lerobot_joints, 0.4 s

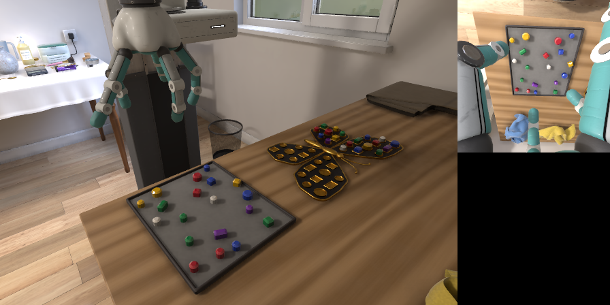R joints 27 24 113 0 43 -68, 493 -221 217, 0 0 -100, 76 65 0, 107, tips 0 -62 147, 111 -37 130, 36 49 147, -36 49 147, -111 -37 130. Torso joints 744. Camera 931 -385 385, -70 50 -52, 59 81 -2
{"j1.pos": 27.3, "j2.pos": 24.2, "j3.pos": 112.6, "j4.pos": 0.4, "j5.pos": 43.2, "j6.pos": -68.4, "grip.pos": 67, "thumb_x.pos": 0.0, "thumb_y.pos": -62.3, "thumb_z.pos": 147.0, "index_x.pos": 111.4, "index_y.pos": -36.6, "index_z.pos": 130.5, "middle_x.pos": 35.9, "middle_y.pos": 49.2, "middle_z.pos": 147.1, "ring_x.pos": -35.9, "ring_y.pos": 49.0, "ring_z.pos": 147.1, "little_x.pos": -111.4, "little_y.pos": -36.6, "little_z.pos": 130.5, "t1.pos": 744.3}

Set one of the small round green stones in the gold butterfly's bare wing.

{"j1.pos": 27.3, "j2.pos": 24.3, "j3.pos": 112.5, "j4.pos": -0.1, "j5.pos": 43.1, "j6.pos": -67.4, "grip.pos": 75, "thumb_x.pos": 0.0, "thumb_y.pos": -67.3, "thumb_z.pos": 146.7, "index_x.pos": 113.0, "index_y.pos": -36.9, "index_z.pos": 128.8, "middle_x.pos": 39.3, "middle_y.pos": 54.4, "middle_z.pos": 147.0, "ring_x.pos": -39.0, "ring_y.pos": 54.5, "ring_z.pos": 147.0, "little_x.pos": -113.0, "little_y.pos": -36.9, "little_z.pos": 128.8, "t1.pos": 744.3}
